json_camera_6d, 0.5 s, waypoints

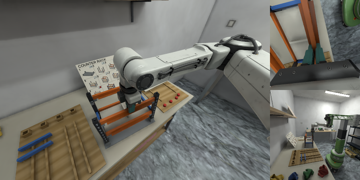R -21 84 427, -1 73 68, 48 60 -64, 11. Base. Head -37 43. Camera 592, 0 -73 -68
{"arm": {"position": [-0.021, 0.084, 0.427], "rotation": [0.880, -0.322, 0.349, 0.475, 0.604, -0.639], "gripper": 0.011}, "base": [0.000, 0.000, 0.000], "head": [-0.650, 0.750]}

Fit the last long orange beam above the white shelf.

{"arm": {"position": [-0.021, 0.085, 0.428], "rotation": [0.880, -0.319, 0.352, 0.475, 0.599, -0.645], "gripper": 0.026}, "base": [0.000, 0.000, 0.000], "head": [-0.650, 0.747]}
